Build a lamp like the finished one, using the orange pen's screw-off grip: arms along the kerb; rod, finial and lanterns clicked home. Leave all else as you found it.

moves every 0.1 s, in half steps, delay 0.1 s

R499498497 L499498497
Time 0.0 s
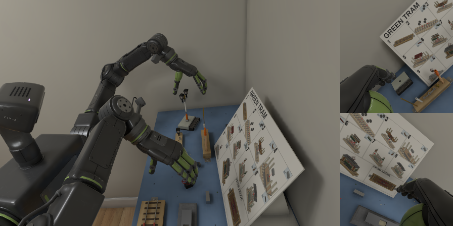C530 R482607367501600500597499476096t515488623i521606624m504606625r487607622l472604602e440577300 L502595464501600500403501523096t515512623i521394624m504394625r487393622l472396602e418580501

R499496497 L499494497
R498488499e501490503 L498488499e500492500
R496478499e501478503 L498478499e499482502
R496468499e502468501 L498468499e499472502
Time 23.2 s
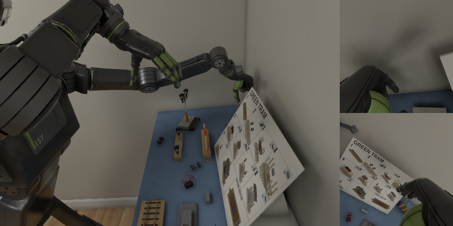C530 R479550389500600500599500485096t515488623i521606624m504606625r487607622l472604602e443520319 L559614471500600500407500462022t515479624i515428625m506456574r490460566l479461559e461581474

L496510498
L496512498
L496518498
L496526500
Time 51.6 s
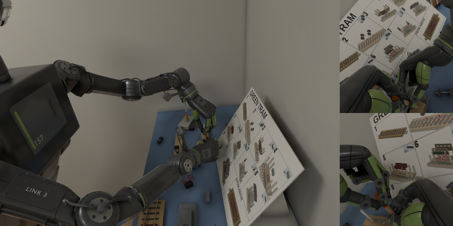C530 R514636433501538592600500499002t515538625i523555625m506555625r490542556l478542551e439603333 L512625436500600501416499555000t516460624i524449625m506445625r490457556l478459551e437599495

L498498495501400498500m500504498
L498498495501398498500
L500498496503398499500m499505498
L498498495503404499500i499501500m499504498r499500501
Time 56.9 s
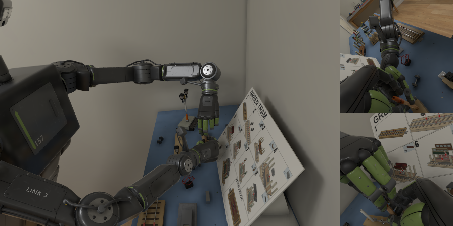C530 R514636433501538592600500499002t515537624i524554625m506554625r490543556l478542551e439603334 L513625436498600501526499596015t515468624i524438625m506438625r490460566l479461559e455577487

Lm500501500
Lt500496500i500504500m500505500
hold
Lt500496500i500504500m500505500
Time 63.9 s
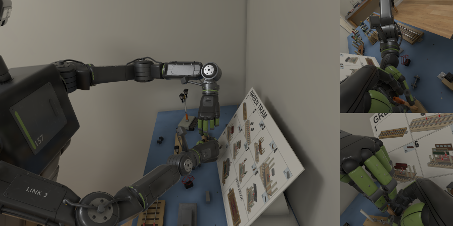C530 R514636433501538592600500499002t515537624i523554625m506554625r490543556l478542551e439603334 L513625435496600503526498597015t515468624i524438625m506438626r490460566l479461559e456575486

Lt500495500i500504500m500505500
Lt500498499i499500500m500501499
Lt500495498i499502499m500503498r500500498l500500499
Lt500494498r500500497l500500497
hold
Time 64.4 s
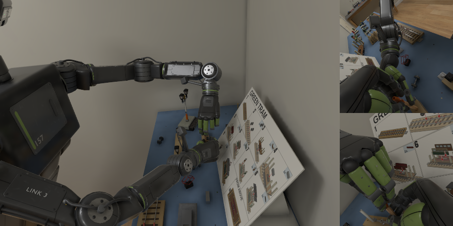C530 R514636433501538592600500499002t515537624i523554625m506554625r490543556l478542551e439603334 L513625435497600503526498597005t515463624i523442625m506444625r490460565l479461559e456575486

L496498498500488500500t500497499r500500497
Rt500517494i499495498 L496498498501470498500r500500497l501499498
L496498498504448497500l501499498
L496498500505428498500t501497499r500499498l500499498e460492554
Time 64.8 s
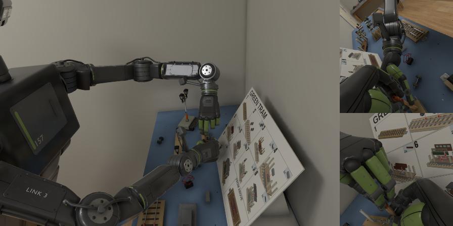C530 R514636433501538592600500499002t515537624i523554625m506554625r490543556l478542551e439603333 L513625435497600503515498599003t515462624i523444624m506444624r490460562l479461556e454575489

L495496497504420497500l500499498
L495496497504418496500t501496499r499499498
L496498496504416496500
L496498496504418497500r500499499
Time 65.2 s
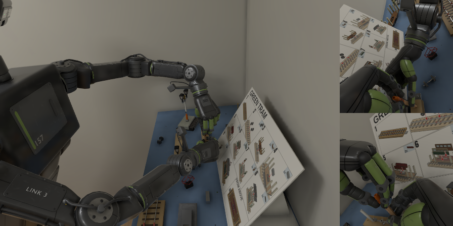C530 R514636433501538592600500499002t514537624i523554625m506554625r490543556l478542551e439603333 L512625436497600504459495591002t515461623i523444624m506445624r490459559l479459554e446573500

L496498496504422497500t500497499r500499499
L497498496504420497500i500501500
L499498497504416497500
L497498496505412498500
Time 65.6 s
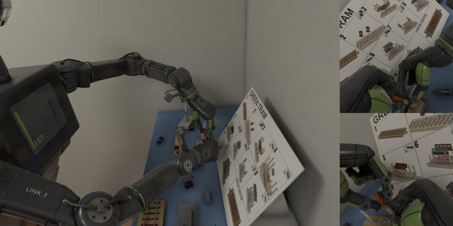C530 R514636433501538592600500499002t514537625i523554625m506554625r490543556l478542551e439603333 L512625435496600504414494551002t515461623i523443624m506444624r490458558l479459553e443571503

L498498495506404496500
L500498496506400496500
L500498496506398496500
L497498496506402496500
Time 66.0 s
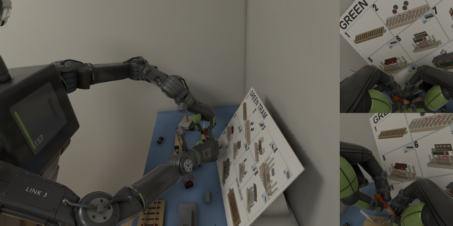C530 R514636433501538592600500499002t514537625i523554625m506554625r490543556l478542551e439603333 L512625434495600504402496483002t515461623i523444624m506444624r490458558l479459553e450575495

L496498498507412499500e542516425
L496498498506428501500
L496496498504450500500e525494454
L496498498502472501500t501499500
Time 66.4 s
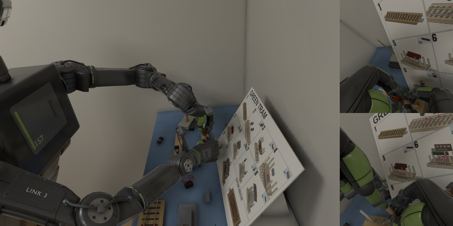C530 R514636433501538592600500499002t514537624i523554625m506554625r490543556l478542551e439603334 L513625434495600504432499427002t515461623i523444624m506444624r490458558l479459553e459579480

L496498498502488501500m500502500e509490487
Lr500500501
Lt500499500l500501501
hold
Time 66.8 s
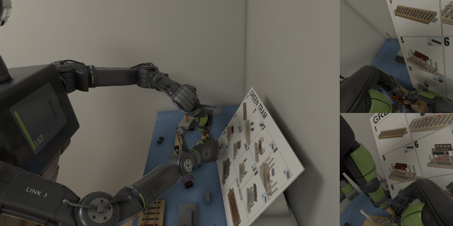C530 R514636433501538592600500499002t514537625i523554625m506554625r490543556l478542551e439603334 L512625434494600504442500418002t515461623i523443625m507444625r490458558l479459553e461577477

Li500501500m500501500
Lt500500499i500500501m500499500r500500499l500499499e503492499
L498496499t500502500i500498500m500498500
Lt500504500i500496500m500496500
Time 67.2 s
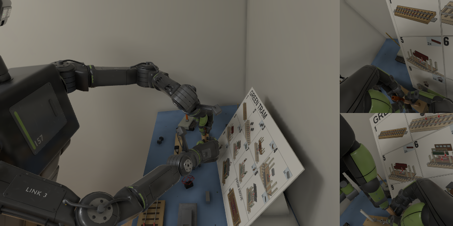C530 R514636433501538592600500499002t514537625i523554625m506554625r490543556l478542551e439603334 L512625434494600504442500418003t515461623i523443625m507443625r490458559l478459554e461577477

hold
hold
Li500501500
Lt500501500i500501500m500498500r500500502l500500502
Lt500502501i500499500r500501505
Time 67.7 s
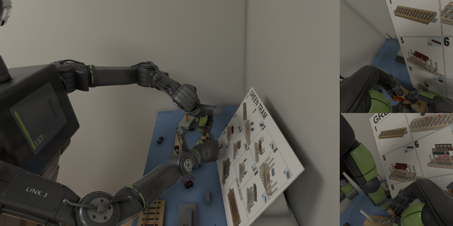C530 R514636433501538592600500499002t514537625i523554625m506554625r490543556l478542551e439603334 L512625434494600504442500418010t515465623i523440625m507440625r490458558l478459553e461576477

Lt500503501l501502504e503492499
L496498498500504500500r500501505
L498496499500514500500r500501503l500500502
L498496499497532501500r500500502l500500502
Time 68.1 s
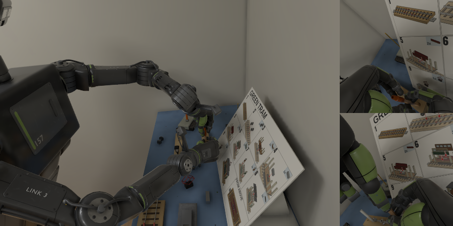C530 R514636433501538592600500499002t514537625i523554625m506554625r490543556l478542551e439603334 L512625434494600504440500420014t515468624i523439625m507438625r490460564l479461557e461575477

L498498499496554503500r500500501e480486544
L497498501496574503500
L497498501494590504500l500500501
L496498500493600505500
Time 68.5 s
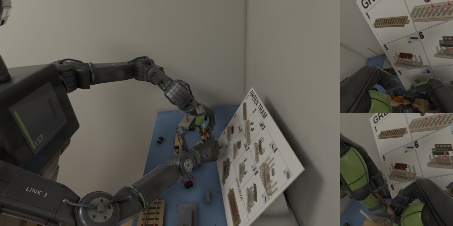C530 R514636433501538592600500499002t514537625i523554625m506554625r490543556l478542551e439603334 L512625434494600505411497456014t515468624i523439625m507438625r490460566l478460559e457573487

L496498500493604505500
L498498499491598504500l501501501
L500496500492590503500
L500496500494586504500
